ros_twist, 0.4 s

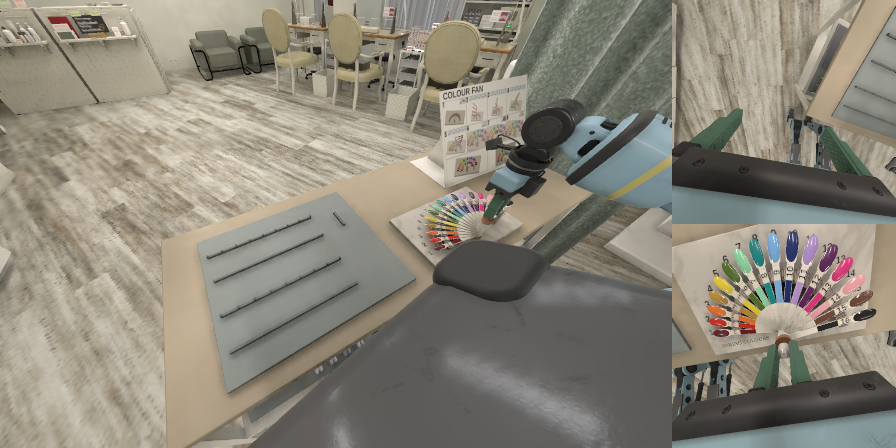R 278 -588 111, -2 0 -100, -11 -99 0, 15. L 423 287 301, 0 0 -100, 0 -100 0, 110. Base. Head -37 47. Camera 198 -48 487, 54 -41 -73, -61 -79 0

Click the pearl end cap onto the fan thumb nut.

right_twist: {linear: {x: 0.000, y: 0.000, z: -0.015}, angular: {x: 0.00, y: 0.00, z: 0.00}}
right_gripper: {position: 0.000}
left_twist: {linear: {x: 0.000, y: 0.000, z: 0.000}, angular: {x: 0.00, y: 0.00, z: 0.00}}
left_gripper: {position: 0.110}
cmd_vel: {linear: {x: 0.000, y: 0.000}, angular: {z: 0.000}}
head: {pan: 0.00, tilt: 0.00}
